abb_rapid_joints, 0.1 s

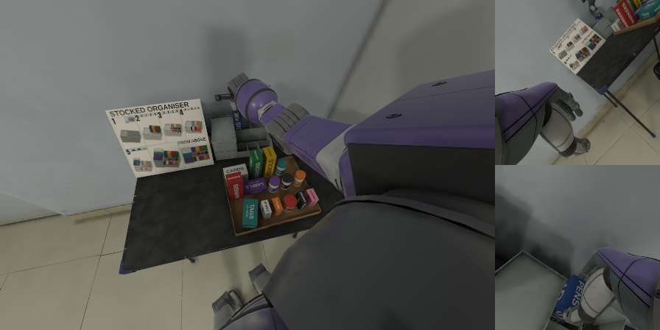R joints 60 21 -19 39 10 -54 28, 641 -373 907, 0 -2 -100, 89 -46 1, 34, tips 15 12 125, 15 78 125, 6 45 63, -10 43 56. L joints -32 20 52 104 90 -68 -86, 176 455 881, 27 3 -96, -81 54 -21, 40, tips 15 -19 124, 24 -74 125, 6 -75 125, -10 -40 66. Torso joints 531. Base. Head -35 55. Camera 73 -41 1416, 47 -33 -82, -57 -82 0
T_ROB_R: MoveAbsJ [60.0,21.1,-19.1,39.3,10.2,-53.8,28.4], vmax, fine, tool0;
T_ROB_R: g_MoveTo 34.4;
T_ROB_R: Set_thumb [15.2,11.9,124.6];
T_ROB_R: Set_index [14.6,78.0,125.1];
T_ROB_R: Set_middle [6.2,44.7,63.0];
T_ROB_R: Set_ring [-10.4,43.0,56.0];
T_ROB_L: MoveAbsJ [-32.2,20.1,51.8,104.2,89.8,-68.0,-85.6], vmax, fine, tool0;
T_ROB_L: g_MoveTo 40.2;
T_ROB_L: Set_thumb [15.3,-19.4,124.0];
T_ROB_L: Set_index [23.9,-74.4,125.0];
T_ROB_L: Set_middle [6.2,-74.9,125.0];
T_ROB_L: Set_ring [-10.0,-40.1,66.1];
Set_torso [531.4];
Set_base [0.0,0.0,0.0];
Set_head [-34.9,55.1];

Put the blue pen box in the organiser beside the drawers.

T_ROB_R: MoveAbsJ [60.2,20.7,-19.2,37.2,9.9,-51.9,28.5], vmax, fine, tool0;
T_ROB_R: g_MoveTo 19.3;
T_ROB_R: Set_thumb [15.2,16.4,124.2];
T_ROB_R: Set_index [15.1,73.5,124.6];
T_ROB_R: Set_middle [6.3,44.7,63.0];
T_ROB_R: Set_ring [-10.3,43.0,56.0];
T_ROB_L: MoveAbsJ [-32.1,20.1,51.8,104.1,89.8,-68.0,-85.6], vmax, fine, tool0;
T_ROB_L: g_MoveTo 40.1;
T_ROB_L: Set_thumb [15.2,-19.5,124.0];
T_ROB_L: Set_index [23.9,-74.3,124.9];
T_ROB_L: Set_middle [6.2,-75.2,125.0];
T_ROB_L: Set_ring [-10.0,-40.0,66.2];
Set_base [-0.2,0.0,0.0];
